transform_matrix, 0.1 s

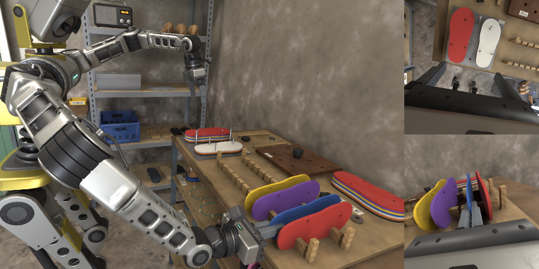R 584 -496 51, 100 6 -2, 6 -100 0, 3. L 550 69 241, 21 1 -98, 7 -100 0, 110. Base. Camera 249 -863 439, 31 88 -35, 95 -31 7
right matrix: 0.020 0.063 0.998 0.584 0.001 -0.998 0.063 -0.496 1.000 0.000 -0.021 0.051; gripper: 0.003
left matrix: 0.976 0.069 0.206 0.550 0.067 -0.998 0.014 0.069 0.206 0.000 -0.978 0.241; gripper: 0.110
base: 0.000 0.000 0.000

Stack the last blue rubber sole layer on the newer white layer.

right matrix: 0.020 0.061 0.998 0.584 0.001 -0.998 0.061 -0.496 1.000 0.000 -0.020 0.069; gripper: 0.000
left matrix: 0.976 0.069 0.206 0.550 0.067 -0.998 0.014 0.069 0.207 0.000 -0.978 0.241
